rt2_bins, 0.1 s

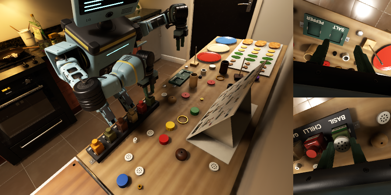R 388 -34 946, 0 1 -100, 13 99 1, 34. L 344 378 1044, 1 1 -100, -9 100 1, 55. Base. Camera 844 -543 1479, -53 56 -64, 78 62 -10

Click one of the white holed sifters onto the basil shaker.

0 128 128 126 128 128 128 196 128 128 128 128 128 128 128 128 128 128
